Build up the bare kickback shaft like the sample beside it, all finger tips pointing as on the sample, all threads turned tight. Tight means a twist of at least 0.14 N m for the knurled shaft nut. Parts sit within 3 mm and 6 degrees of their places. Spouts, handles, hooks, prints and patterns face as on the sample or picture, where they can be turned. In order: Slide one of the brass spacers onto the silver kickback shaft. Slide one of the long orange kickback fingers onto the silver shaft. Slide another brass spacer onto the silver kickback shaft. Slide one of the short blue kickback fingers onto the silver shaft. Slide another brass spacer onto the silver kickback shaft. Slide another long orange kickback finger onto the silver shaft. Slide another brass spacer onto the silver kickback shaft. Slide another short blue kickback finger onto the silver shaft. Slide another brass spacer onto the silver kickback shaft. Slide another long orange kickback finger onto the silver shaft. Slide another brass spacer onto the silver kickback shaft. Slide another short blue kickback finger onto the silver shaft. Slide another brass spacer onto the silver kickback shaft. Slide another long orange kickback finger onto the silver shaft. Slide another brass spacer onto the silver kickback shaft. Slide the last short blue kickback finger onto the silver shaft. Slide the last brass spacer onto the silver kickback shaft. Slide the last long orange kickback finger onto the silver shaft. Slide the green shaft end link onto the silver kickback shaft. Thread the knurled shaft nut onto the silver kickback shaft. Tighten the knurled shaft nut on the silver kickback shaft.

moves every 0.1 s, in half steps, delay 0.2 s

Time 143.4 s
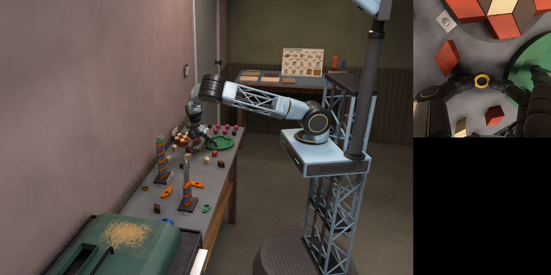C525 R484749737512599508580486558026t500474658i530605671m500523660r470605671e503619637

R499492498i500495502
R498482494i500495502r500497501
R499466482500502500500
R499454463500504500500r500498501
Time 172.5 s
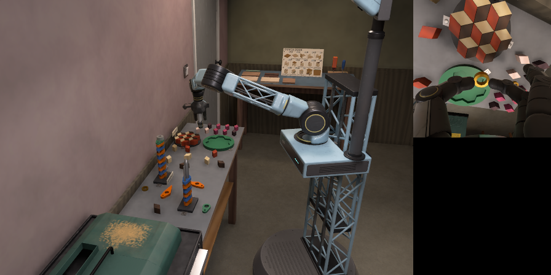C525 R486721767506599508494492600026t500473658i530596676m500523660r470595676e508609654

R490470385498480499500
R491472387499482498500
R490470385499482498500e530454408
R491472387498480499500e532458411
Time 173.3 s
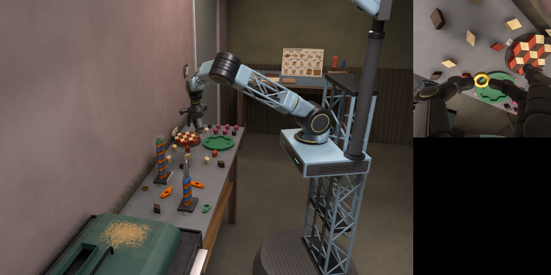C525 R482710723504599509468492595026t500473658i530595677m500523660r470595676e518591620

R489472387499480498500e551464425
R491472387498482499500e553468426
R491472387498482499500e555470428
R493474386498480499500e557472433
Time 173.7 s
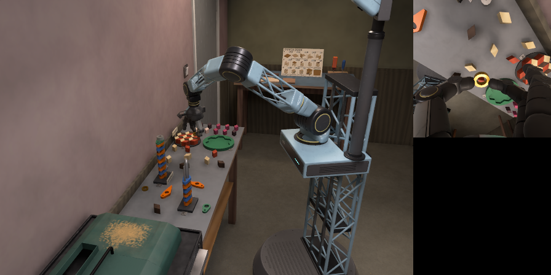C525 R480703697503599510453492588026t500473658i530595677m500523660r470595676e531581599

R491472387498480499500e560474437
R491472387499480498500e561476441
R491472387499480498500e561478443
R491474387498480499500e561480447
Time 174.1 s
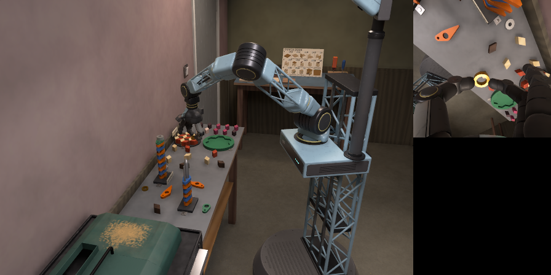C525 R479698676502600510443493582026t500473658i530595677m500523660r470595676e540577588

R489474387498480501500e560482451
R489474387500480500500e559484456
R491474387499482498500e557486458
R491474387498482499500e554490461
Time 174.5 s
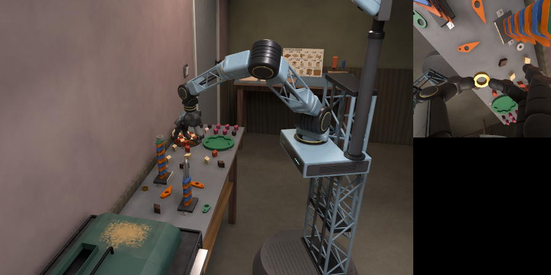C525 R476692650500600510430493572026t500473658i530595677m500523660r470595676e556572574

R489474387498480499500e551492464
R489476387498480501500e547494467
R489480387500480500500e544498470
R490482391499482498500e539500473
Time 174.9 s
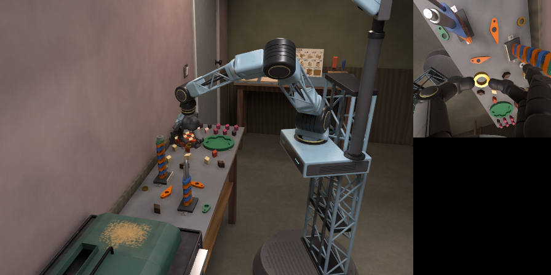C525 R475687629500600510422494563026t500473658i530595677m500523660r470595676e565570568

R492488405499484498500e529504478
R493494425498488501500e520504482
R495498448498492501500
R497498466498494501500
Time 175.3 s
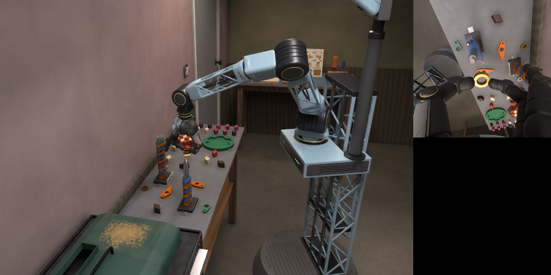C525 R472683605499599510414494551026t500473658i530595677m500523660r470595676e574571561

R498500484
R500500494
R500500500
hold
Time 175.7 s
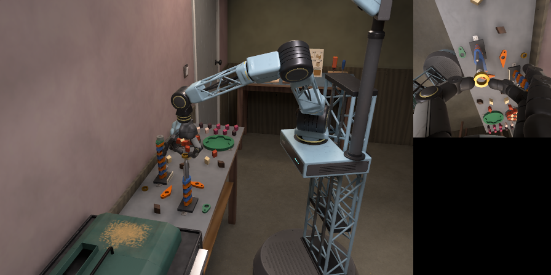C525 R472683599498600509412494548026t500473658i530595677m500523660r470595676e575571560

hold
R502508501
R502516501502500501500
R502520499
R502520499502500501500
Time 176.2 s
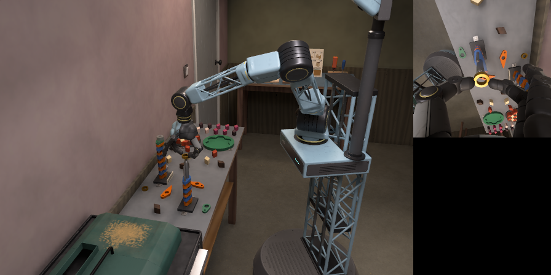C525 R472684599498600509413494548026t500473658i530595677m500523660r470595676e575571560

R502520501
R501522502
R500524500
R500530500e489518488
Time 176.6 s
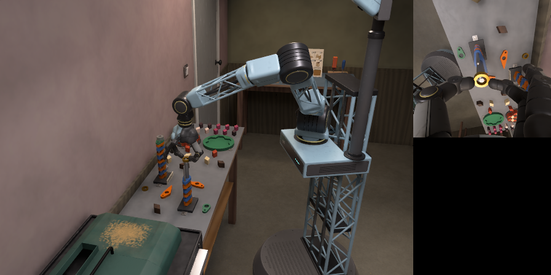C525 R472689599497599511413493548026t500473658i530595677m500523660r470595676e575573559

R500546500
R500562500
R500568500
R501564502
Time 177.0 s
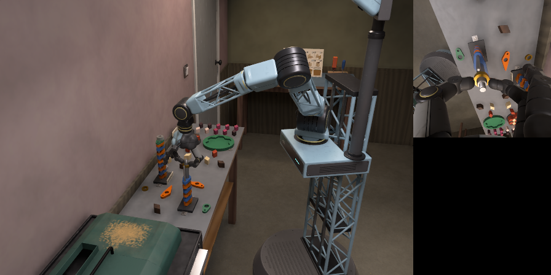C525 R472697599497599511413493548026t500473658i530595677m500522660r470595676e572576557

R500548500e483524490
R500532500
R500516500
hold
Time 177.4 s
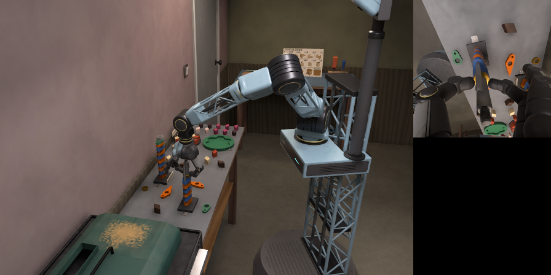C525 R472709599498599511413493548026t500473658i530595677m500522660r470595676e567582554

hold
hold
Rt500507498m500488494
Rt500502499m500496498
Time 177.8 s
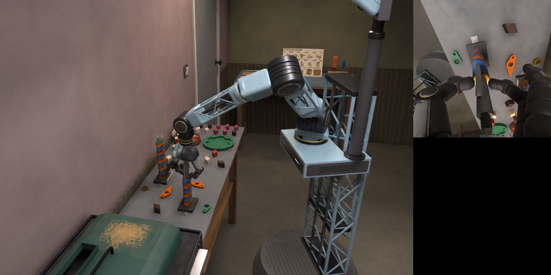C525 R472710599497599511413493548026t500473658i530595677m500522660r470595676e566582555

Rt500499500m500501500
hold
Rt500498500m500501500
Rt500498500m500502500
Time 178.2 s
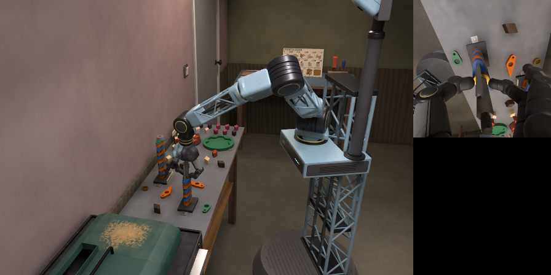C525 R472710599497599511413493548026t500473658i530595677m500523660r470595676e566582555

Rt500496500i500512493m500505500r500512494
Rt500494500i500517491m500508500r500517491
Rt500492500i500523486m500509500r500517490
Rt500494500i500516489r500515489
Rt500497500i500510492r500513490
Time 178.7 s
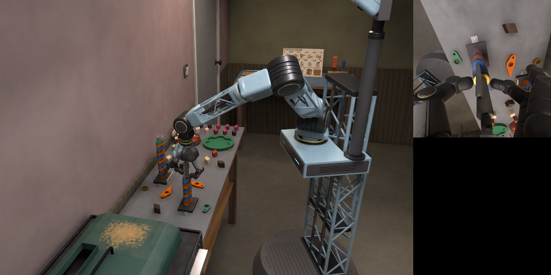C525 R472710599497599511413492548035t500469658i530605671m500527660r470605672e566582554

Ri500505496r500510492
Ri500505496r500506495
Ri500505496
R501498504
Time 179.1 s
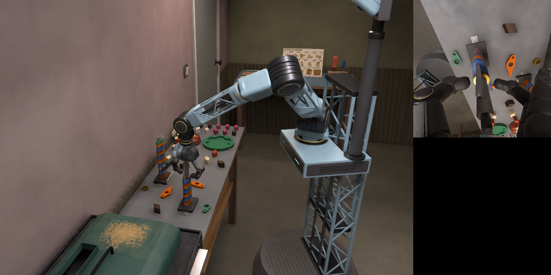C525 R472710599497599511413492548046t500464658i530620661m500534660r470622660e566582554

R505492517498494501500r500501499
R506486538494486502500
R505486565488478501500
R498494587486474502500e457450588
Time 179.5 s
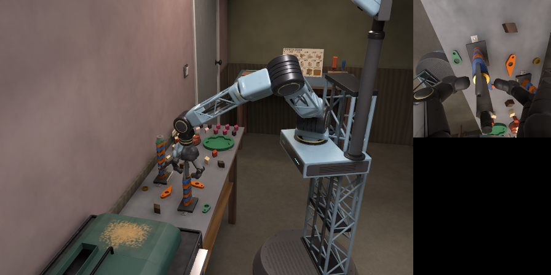C525 R473709600497599510412492547047t500464658i530624658m500534660r470624657e566581556

R487510592485472500500e440470588
R477526585487472499500e430492580
R460542566491474498500e420518564
R442556548494478500500e415540547
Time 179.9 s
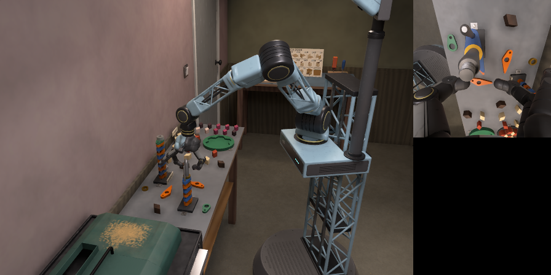C525 R472708615495600501405495531047t500464658i530624657m500534660r470625657e559572571

R431568528498486499500
R427574515
R429578506502504501500
R434582499504512501500e439586489
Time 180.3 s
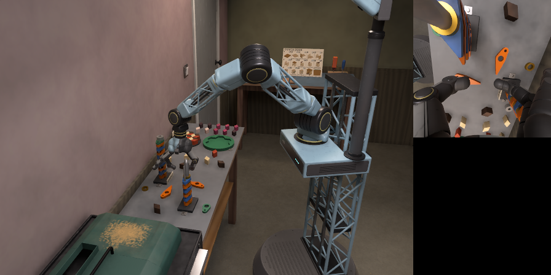C525 R460721626498600495401499515047t500464658i530624657m500534660r470625657e537584582

R444584490504522501500e452590475
R455584479507528502500
R475572477505526503500
R488558478505520503500
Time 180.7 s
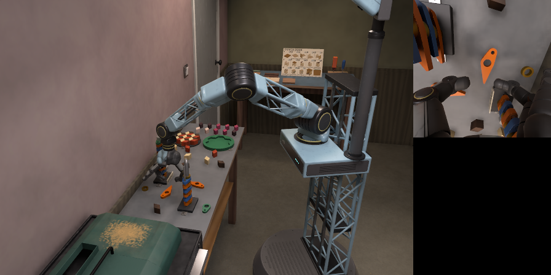C525 R448736626499600497403499523047t500464658i530624657m500534660r470625657e528597580

R496540486
R500528492501504502500
R499514498
hold
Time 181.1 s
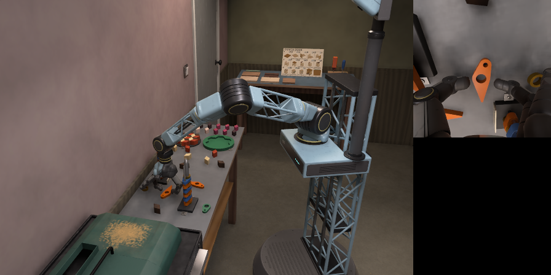C525 R444749622498600501407498536047t500464658i530624657m500534660r470625657e525609576

hold
hold
R500502500m500498500
Rt500504500m500495500
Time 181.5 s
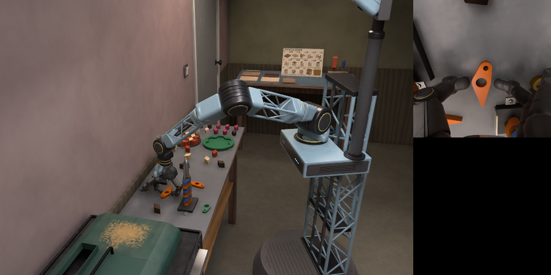C525 R444751622497600501407497537047t500464658i530624657m500534660r470625657e524609576

Rm500495500
Rm500495500
Rt500505500m500495500
Rt500505500m500495500
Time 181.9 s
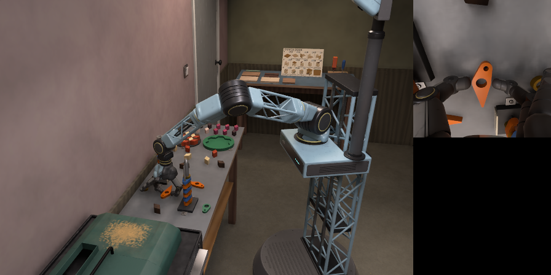C525 R444751622497600501407497536040t500466658i530624657m500529660r470625657e524609576

Rt500501500m500499500
Rt500506498i500497502m500489495r500497503
Rt500512494i500494505m500479489r500493506
R500500500t500517492i500493506m500472484r500493506
R500486500i500492506m500474485r500492506e506498492
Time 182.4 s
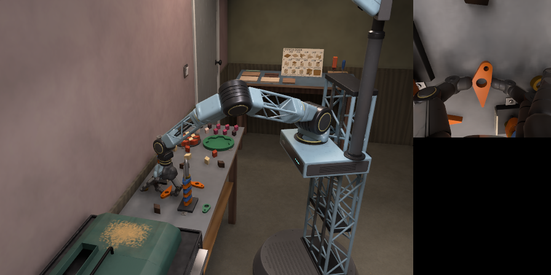C525 R444751622497600501407497536034t500469658i530623658m500527660r470624657e524609576

R500468500t500518492i500492506m500473485r500492506
R501444496500496500500i500492506r500492506
R500424494499492498500i500492505r500492505
R497406490499488498500i500492505r500492505e529448501
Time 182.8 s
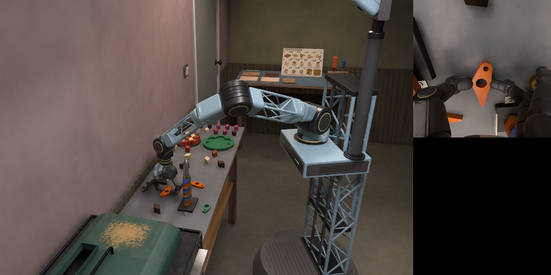C525 R444748622497600501407497536031t500470657i530614665m500525659r470615665e525609575

R499398488499486496500i500492505r500492505e533446500
R506394484499486496500i500492505r500492505e539442500
R516396483499486498500e544438501
R528398480499486498500e551434499
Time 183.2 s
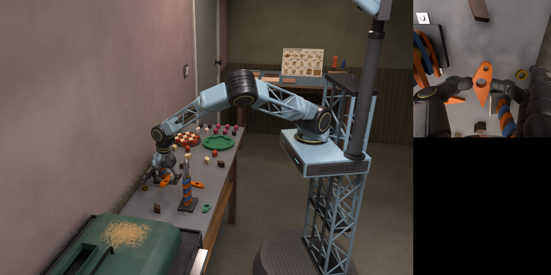C525 R444731620498600500404498529031t500470657i530605672m500525659r470605671e531598575

R536402478499486498500e557434497
R542406479499486498500e562434498
R545408476499488498500e566436499
R549408473499488498500e568436501
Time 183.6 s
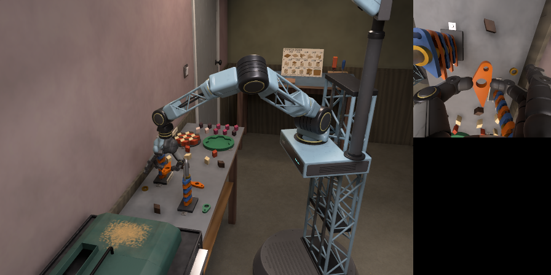C525 R449710616499600499402499520031t500470657i530599675m500525659r470599675e542584575

R550412470499488498500e570440500
R551422466499488498500e570448498
R550438462501490498500
R542462464502492499500
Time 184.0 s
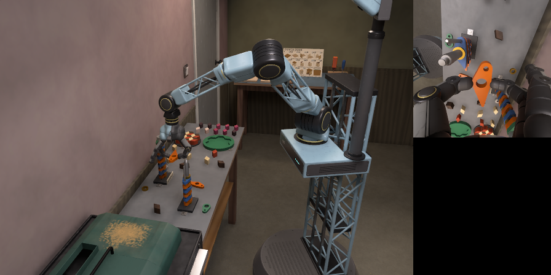C525 R460690610499600499400499509031t500470657i530599675m500525659r470599675e560568575

R534482471
R520494482
hold
hold
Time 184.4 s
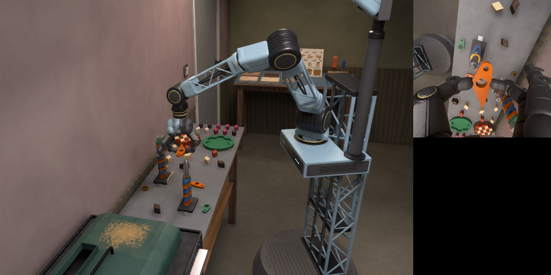C525 R468683603499600499400499505031t500470657i530599675m500525659r470599675e569563575

hold
R512502489504498501500
R523508475507498502500
R523514475507498502500
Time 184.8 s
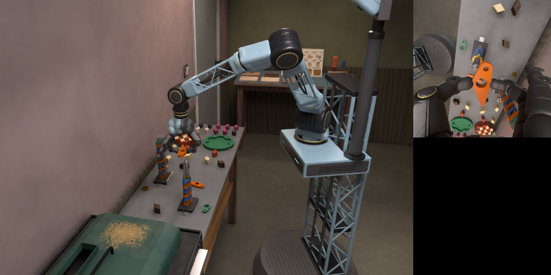C525 R468683603499600500400500505031t500470657i530599675m500525659r470599675e570563574

R512520489
R502524499
R502522501
R502520499
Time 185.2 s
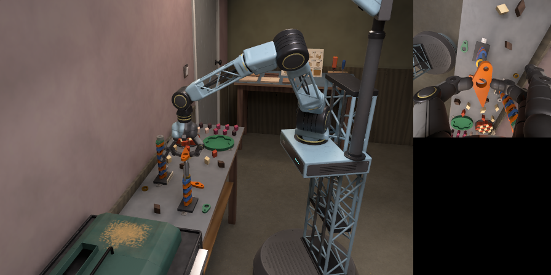C525 R472686599498600503400498504031t500470657i530599675m500525659r470599675e573563571

R500520500e491512490
R500520500
R500524500
R500536500
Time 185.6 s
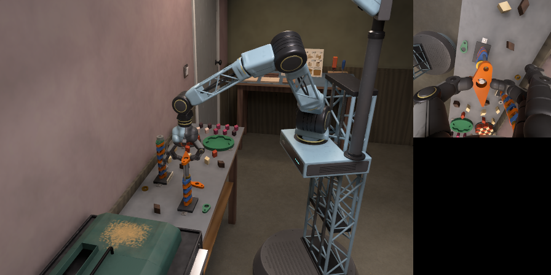C525 R472690599498600503400498504031t500470657i530599675m500525659r470599675e571565570

R501550502
R500560500
R502560499e476528486
R500548500
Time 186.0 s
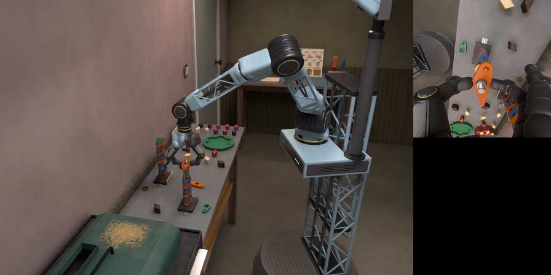C525 R472698599499600503400498504031t500470657i530599675m500525659r470599675e567568569

R500532500
R501514502
hold
R500498500
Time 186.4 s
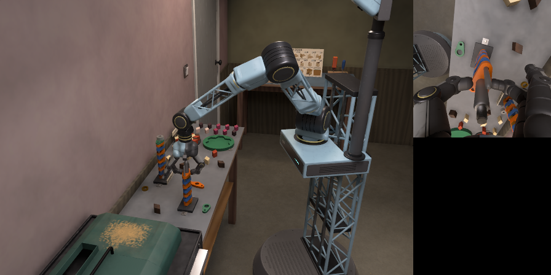C525 R472708599499600503400498504031t500470657i530599675m500525659r470599675e563573566

hold
Rt500513494m500479490
Rt500505498m500492497
Rt500499500m500499500
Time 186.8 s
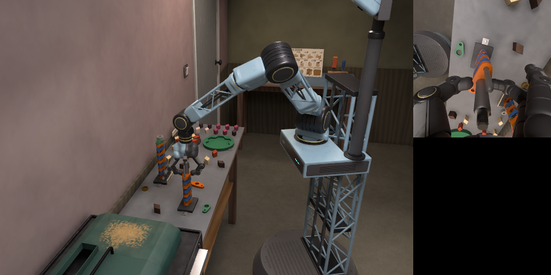C525 R472709599498600503400498504031t500470657i530599675m500525659r470599675e563573566

Rm500500499
Rt500499500m500500499
hold
Rt500497500m500502500
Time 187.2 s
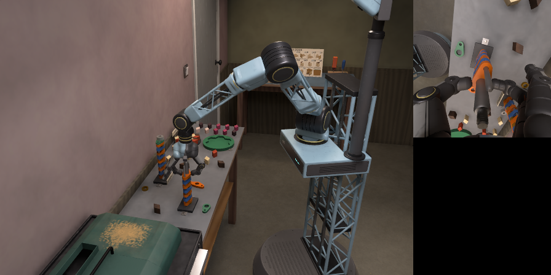C525 R472709599498600503400498504036t500468658i530599675m500527660r470599675e563573567

hold
Rt500497499
Rt500499500i500507496m500502500r500507496
Rt500501500i500514491r500514491
Ri500515491r500519487
R501498504500498500500i500515490m500501500
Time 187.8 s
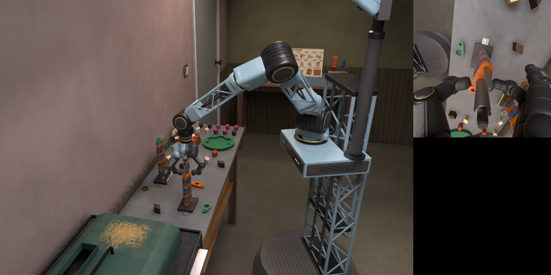C525 R472709599498600503400498504041t500465657i530600674m500529660r470601674e563573567

R496488518500488500500i500513490r500512491
R490476532500474500500i500507494r500507494
R470464545502460499500i500505496
R451464548501450498500i500503497r500501499e468488545
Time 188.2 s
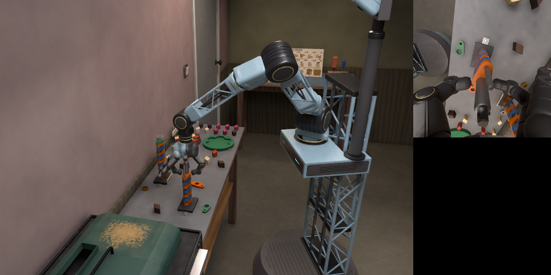C525 R472708600498600503400498500041t500467657i530619662m500531660r470620661e563572568

R426482542502442499500e447508543
R414508535502440499500i500502498
R410538528504442501500i500504496r500504496
R413556525503444503500
